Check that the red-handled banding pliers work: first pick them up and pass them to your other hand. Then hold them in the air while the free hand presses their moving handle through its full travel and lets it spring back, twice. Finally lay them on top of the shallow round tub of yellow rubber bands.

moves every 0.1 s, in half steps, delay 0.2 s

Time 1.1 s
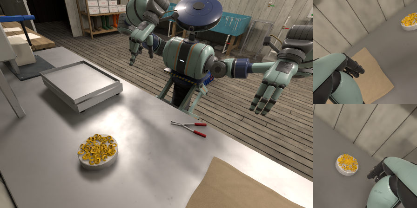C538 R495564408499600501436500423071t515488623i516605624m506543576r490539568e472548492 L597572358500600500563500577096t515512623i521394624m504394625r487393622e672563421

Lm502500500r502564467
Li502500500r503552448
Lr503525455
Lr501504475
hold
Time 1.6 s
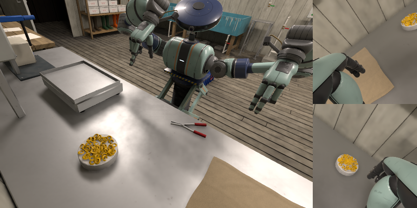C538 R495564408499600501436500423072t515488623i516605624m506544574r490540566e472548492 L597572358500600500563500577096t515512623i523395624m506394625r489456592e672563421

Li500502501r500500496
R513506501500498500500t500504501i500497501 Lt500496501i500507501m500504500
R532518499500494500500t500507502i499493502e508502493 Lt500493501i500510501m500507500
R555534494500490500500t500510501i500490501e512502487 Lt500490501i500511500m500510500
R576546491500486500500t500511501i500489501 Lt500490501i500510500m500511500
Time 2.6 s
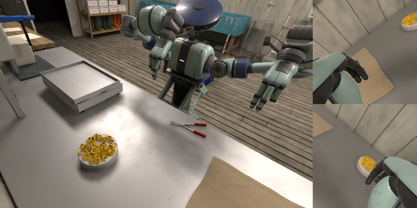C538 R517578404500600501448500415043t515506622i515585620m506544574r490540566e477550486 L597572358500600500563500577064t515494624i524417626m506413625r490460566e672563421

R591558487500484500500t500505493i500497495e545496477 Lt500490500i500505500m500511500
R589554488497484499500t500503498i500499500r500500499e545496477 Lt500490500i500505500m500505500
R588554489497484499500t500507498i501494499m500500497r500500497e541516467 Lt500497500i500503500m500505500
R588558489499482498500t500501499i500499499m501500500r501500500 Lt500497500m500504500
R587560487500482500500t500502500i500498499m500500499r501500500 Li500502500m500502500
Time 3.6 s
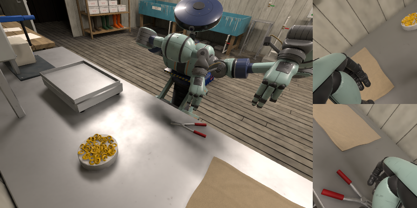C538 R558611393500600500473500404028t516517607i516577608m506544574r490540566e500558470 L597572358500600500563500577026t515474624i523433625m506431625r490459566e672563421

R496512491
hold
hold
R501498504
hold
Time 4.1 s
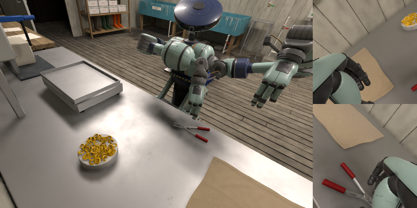C538 R558617389500600500473500404029t516517607i516577608m506544574r490540566e501565467 L597572358500600500563500577030t515476625i524431625m506431625r490459566e672563421

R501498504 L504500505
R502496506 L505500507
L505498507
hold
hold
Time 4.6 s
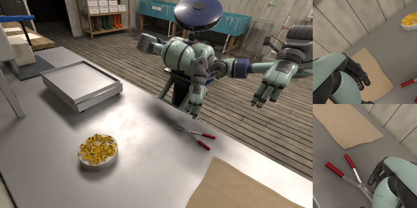C538 R558617389500600500474500404029t516517607i516577608m506544574r490540566e501564467 L597572358500600500563500577030t515476625i524431625m506431625r490459566e673563422

R500500500t500501500
R493508492500504500500t501505499i500496500
R483516483500508500500i500495500
R472528470500514500500t501504500i501495500e501538487
R464536460500518500500t500501500i500499500m500500499r500500499e504556482
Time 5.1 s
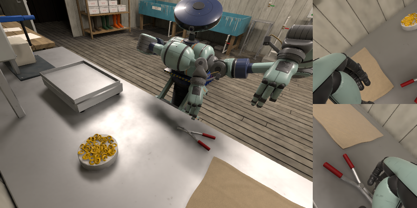C538 R556618388500600500472500404025t516519607i516575608m506544574r490540566e501565467 L597572358500600500563500577030t515476625i524431625m506431625r490459566e673563422

R464540460500518500500t500498500i500499500m500500499e506562481
R468538467498516501500t500499500m500499500
R480534480499510503500i500497499m500500499
R493526494i500499500m500500501e505538490
R498524501500502500500t500501500e497542493
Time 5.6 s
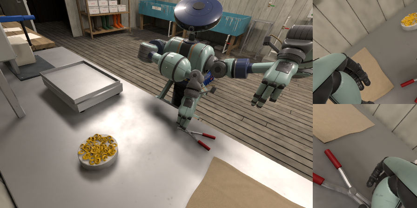C538 R548628378500600500458500409022t516520606i517572608m506543574r490540566e502574463 L597572358500600500563500577030t515476625i524431625m506431625r490459566e673563422

R499524503t500502500m500500501r500500501e497540493
R501520502 L503500503
R501514504
hold
hold
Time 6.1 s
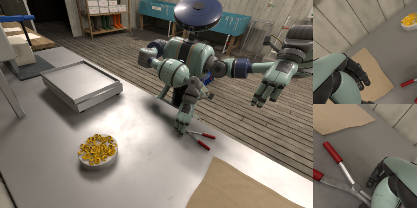C538 R547634377500600500457500410020t516522606i517571608m506543574r490540566e502581462 L597572358500600500563500577030t515476625i524431625m506431625r490459566e673563422

Rt500501500i500499501
Rt501505500i501495501
hold
Ri501495500
R503502503i500495500
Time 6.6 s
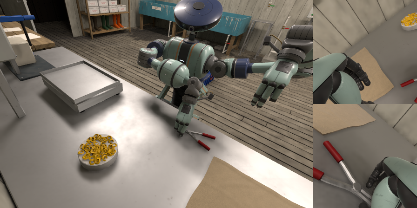C538 R547634377500600500457500410016t517525607i517568608m506543574r490540566e502581462 L597572358500600500563500577030t515476625i524431625m506431625r490459566e673563422

Rt500502500i500495500
Rt500502500i500495501
Rt500503500i500498501
Rt500500499i500499499r500500499
Rt500503498i500497498m500500498r500500497
Rt501505497i501495497m500500497
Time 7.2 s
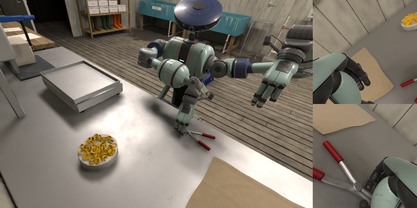C538 R547634377500600500457500410009t517528607i518562608m506543574r490540566e502581462 L597572358500600500563500577030t515476625i524431625m506431625r490459566e673563422

Ri501495498m500500497r500500497
R500500504t500505498i501493498m500500497r500500497
R491498510500498500500t500504499m500500497r500500497
R481496518500496500500m500500497r500500497
R467496525500494500500m500500497r500500497
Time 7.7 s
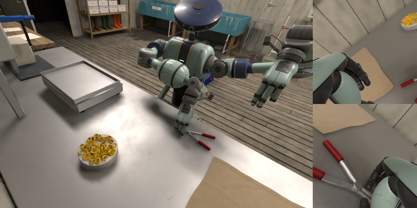C538 R547635378500600500457500410007t518530606i518562607m506543570r490540562e502581462 L597572358500600500563500577030t515476625i524431625m506431625r490459566e673563422

R456498531500492500500
R455498534500492500500m500500497r500501497
R462498529500492500500
R472500523m500500497
R482500515500496500500m500501498r500501499
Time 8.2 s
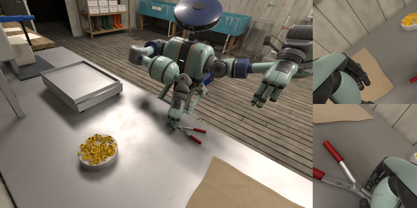C538 R537634384500600499463500407007t518530607i518562608m506543566r490541558e489580466 L597572358500600500563500577030t515476625i524431625m506431625r490459566e673563422

R493500509
hold
Rm500501499r500501499
hold
Rt500503499i501495498
Rt500501499i500498499
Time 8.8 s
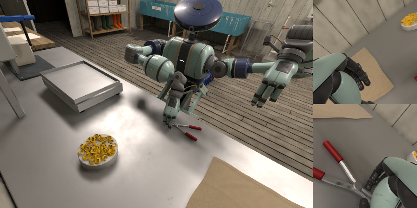C538 R534634387500600499465500406008t518530606i518562608m506545563r490543556e483580469 L597572358500600500563500577030t515476625i524431625m506431625r490459566e673563422

Rt500499500i500501500m500499501r500499501
hold
Rt500499500
Rt500499500i500501500
Rt500496501i500503500
Rt499492501i499508500m500500503r500499503
Rt499491500i499510500m500500506r500499505
Rt499491500i499509500m500499507r500499505
Rt499494499i499506500m500500506r500499506
Rt499499500i499501500m500500505r500500505
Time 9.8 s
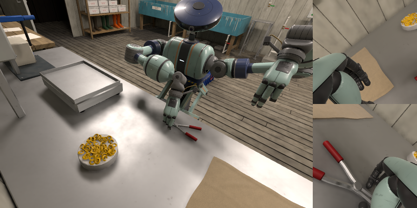C538 R534634387500600499465500406016t517525607i517568607m506544565r490541558e483580469 L597572358500600500563500577030t515476625i524431625m506431625r490459566e673563422

Rt500503500i500498500
Rt500506499i500494499m500500499r500500499
Rt501507499i501494499m500500497r500500497
R510498498500502500500t500503499i500498499r500500498
R519496493500506500500t500496501i500504501m500500501r500500501
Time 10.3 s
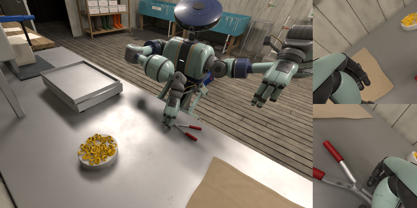C538 R534634387500600499465500406022t516521606i517572607m506544573r490541565e483580469 L597572358500600500563500577030t515476625i524431625m506431625r490459566e673563422

R531494486500508500500t499492501i499508501m500500503r500500503
R539496483500510500500
R541500483500512500500m500500502
R537502484500510500500
R527502488500508500500
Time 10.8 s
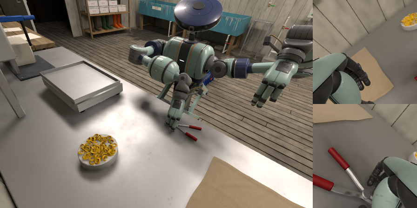C538 R539634384501600500460500408027t516518607i516576607m506544574r490540565e490580466 L597572358500600500563500577030t515476625i524431625m506431625r490459566e673563422

R517502494
R508504499
Ri500501501
Rt501499500
hold
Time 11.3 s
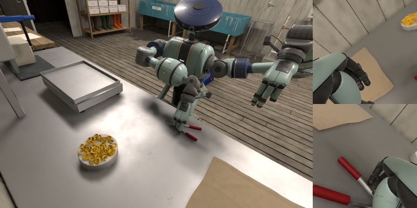C538 R545634381500600500455500411028t515517606i516577607m506544574r490540566e499580463 L597572358500600500563500577030t515476625i524431625m506431625r490459566e673563422

Rt502501500i500499501
Rt501505500i500495501
Rt501505500
Ri501495500
R503504503501500502500t500500499i500499500
Rt501505498i501494498m500500498r500500498
Rt501509498i502490497m500500497r500500497
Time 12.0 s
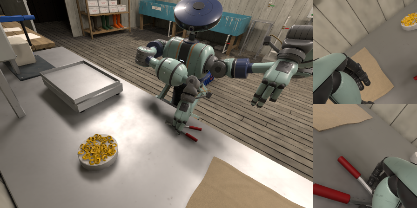C538 R545634380500600499455500411023t516520607i516574607m506544574r490540566e499580463 L597572358500600500563500577030t515476625i524431625m506431625r490459566e673563422

R501502504t501511498i502489497m500500497
Rt501511498m500500497r500500497
Ri501490497m500500497r500500497
Rt501512497i501489497m500500497
R501496502m500500497r500500497
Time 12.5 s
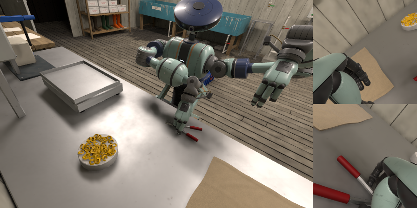C538 R545635380500600500455500411021t516522606i517572607m506544571r490540562e499580463 L597572358500600500563500577030t515476625i524431625m506431625r490459566e673563422

R499488503
R499478503t501509497i501490497m500500497r500501497
R501466504t500503499i500497499m500500497
R501448504t500502500m500500497r500501498
R501438504m500501497r500501498
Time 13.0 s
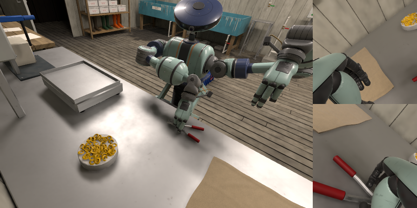C538 R545632380500600500455500411017t517524606i517569607m506544566r490541558e499579463 L597572358500600500563500577030t515476625i524431625m506431625r490459566e673563422

R501458504t501504499i501496499r500501499
Rt501507498i501494499r500501499
Rt501508498i501493499
R501500502t500499501i499501502m500499512r500498510
Rt500500502i499500503
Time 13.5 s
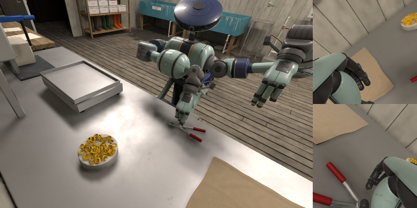C538 R545622381500600500455500411009t517530604i518563605m506545563r490543556e500574464 L597572358500600500563500577030t515476625i524431625m506431625r490459566e673563422

Rt500500502i500498502
hold
Rt500504500i501495500
Rt500505500i500495500
Ri500495500
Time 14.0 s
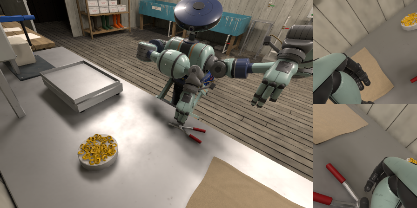C538 R545622381500600500455500411004t517532606i518560608m506544574r490540566e500574464 L597572358500600500563500577030t515476625i524431625m506431625r490459566e673563422

R501498504i500495500
R500498504i501495500 L501502504
R483494513500506500500t500502500 L486510509496502506500
R463488522497514499500t500502500 L470520518492506512500
R440480533497522497500t500504500 L448534526486510520500
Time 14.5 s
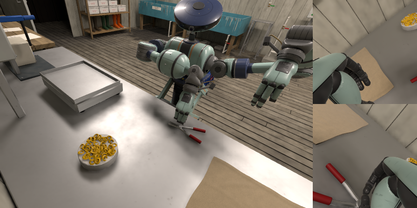C538 R545622381500600500454500411000t517537606i519553608m506544574r490540566e500574464 L597572358500600500564500577030t515476625i524431625m506431625r490459566e673563422

R422476542497528497500t500504500i500499500 L431544532480512527500
R409474549497534497500t500504500 L422552538479514529500
R410474551497534497500t500502498i500497498m500500499r500500499 L420552538480514531500
R412474550497532497500m500500497r500500497 L422554538480514531500
R409472549497534497500 L420556538478514532500
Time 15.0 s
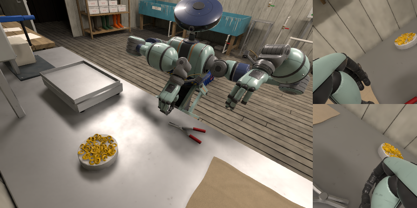C538 R526617390502600496434498425000t517541607i519552609m506544575r490540566e486569471 L578583365478597486568525569030t515476625i524431625m506431625r490459566e674581416

R411474548499534496500t501502499m500500497r500500497 L422554536478514532500e494542496
R415474547499532496500m500500497r500501498 L426552536479514529500e501512502
R432478540497526497500m500500497r500501498 L442542533483512523500e505488502
R451482529497518499500 L462526523487508518500e508450504
R462490523499514498500 L474526516490506514500e510422503
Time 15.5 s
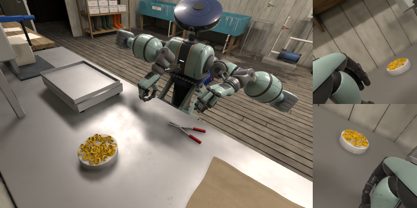C538 R502610402504600492415499447000t517540606i519551608m507544570r490541562e470566483 L555596372451582472564556553030t515476625i524431625m506431625r490459566e671603412

R465488522499514498500m500500499e489510504 L478522515490506514500e505406502
R467490521499514498500 L476522515490506514500e494408496
R472490517499510498500t500502499 L473522519490508514500
R478494515500508500500 L468522518490508514500
R482494513500508500500 L464522518489508515500
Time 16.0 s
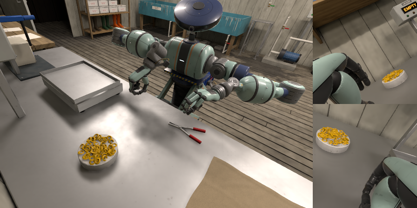C538 R492608408504599489409500459000t518540606i519551608m507544568r490541561e463565489 L544602376439573467558568544030t515476625i524431625m506431625r490459566e672591412

R483494513500508500500 L461522517489508517500e444454459
R488494509 L456526519488508519500e430458451
L448528520486510520500e411462444
L442532522484510521500e390466439
Ri501498499 L433540525482512526500e360468433
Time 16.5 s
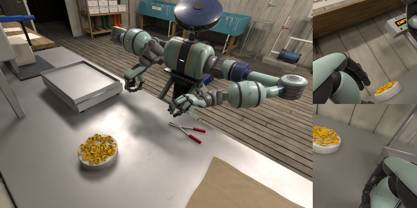C538 R487606411504599489406500465000t517540606i519551608m507544568r490541561e461564492 L532610380427560466551580532030t515476625i524431625m506431625r490459566e663580405

Rt501501499 L426546530481512529500e332478435
Rt500501499 L432542530484512525500e340494449
L451532523487510518500e371504469
L476514511493504511500
R500500500 L497496497500500500500
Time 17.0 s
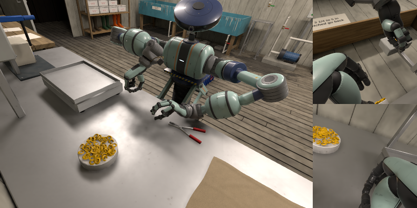C538 R487606410504599489406500465000t517539606i520551608m507544568r490541561e461564492 L514618387413537466534593514030t515476625i524431625m506431625r490459566e630574391

hold
hold
hold
L505498502
R503498503 L503498501
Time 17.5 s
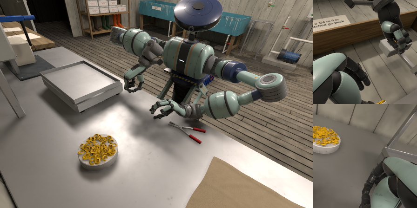C538 R487607410504599489406500465000t517539606i520551608m507544568r490541561e461564492 L514618386414538466535593515030t515476625i524431625m506431625r490459566e629574391

R501492502e502502493 L501492502e483494496
R501480502e502490493 L501478502e483482496
R503466503e502476493 L503466503e483470496
R504456505e502470493 L503458503e483462496
R503448503e502464493 L503448501e486456497
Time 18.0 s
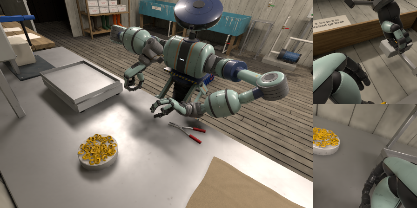C538 R487605410504599489406500465000t517539606i520551608m507544568r490541561e461562492 L514616386414538466535593515030t515476625i524431625m506431625r490459566e629572391

R501446502e504462492 L503444501e489454498
R501450502e502462493 L503448501e486456497
R503454503e502464493 L503454503e483458496
R503456503e502466493 L501456504e481458494
R503454503e502468493 L501456502e481458494
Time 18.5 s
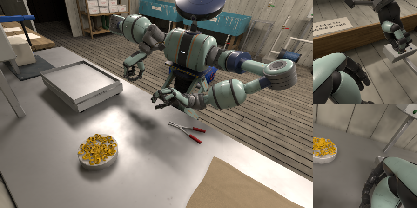C538 R487590410504599489406500465000t517539606i520551608m507544568r490541561e461550492 L514602386414538466535593515030t515476625i524431625m506431625r490459566e630560391

R501456504e502468493 L503458501e482460496
R501460502e502470493 L503460501e483462496
R503458501e502470493 L503458503e483462496
R503460503e501472491 L503460503e481464494
R503458503e501468491 L501456502e481460494
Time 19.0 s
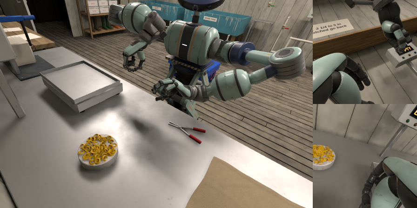C538 R487579410504599489406500465000t517539606i520551608m507544568r490541561e461539493 L514591386414538466535593515030t515476625i524431625m506431625r490459566e630549391

R501456504e502466493 L501454502e481458494
R503454503e502466493 L503454501e482458496
R503458503i500498499e501470491 L503460503e481462494
R503456501e501468491 L503456503e481458494
R503458501e501466491 L503458501e478458493
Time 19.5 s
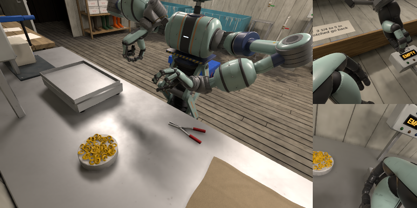C538 R487568411504599489406500465000t517539606i520551608m507544568r490541561e461527492 L514579386414538466535593515030t515476625i524431625m506431625r490459566e630537391

R501466504e499470492 L501466502e474462493
R501478504e499484492 L501478504e476476494
R501490504 Le479492495
L503498501
L503496501
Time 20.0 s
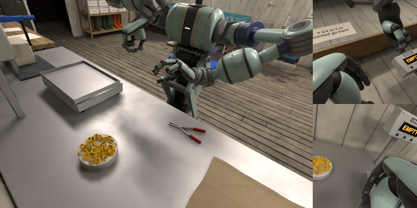C538 R487559411504599489406500465000t517539606i520551608m507544568r490541561e460517492 L514571386414538466535593515030t515476625i524431625m506431625r490459566e629527391

hold
hold
L519490493500498500500e490488502
R506500500t500497501i499505500m500500501r500500501 L539484479501494502500e509478507
R520510497500494500500t498487502i498517501m500500504r500499503 L563478464499488503500e540486515
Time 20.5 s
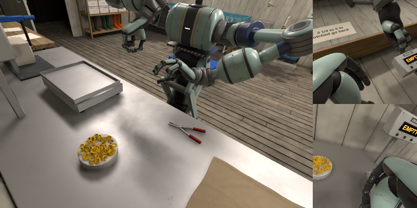C538 R487559411504599489407500465000t517539606i520551608m507544568r490541561e460517492 L515571386414538466535593515030t515476625i524431625m506431625r490459566e630527391

R540522492501488502500t497479501i497522500m500500506r500499505 L581474455498484501500e573500524
R563538485501482502500t498481501i497521500 L590470449498484501500e591516532
R580548481501476502500 L589468447498484501500e593534538
R586556479503474501500t500495500 L591468447498482501500
R582556480503474501500t500498499 L596466449498482501500
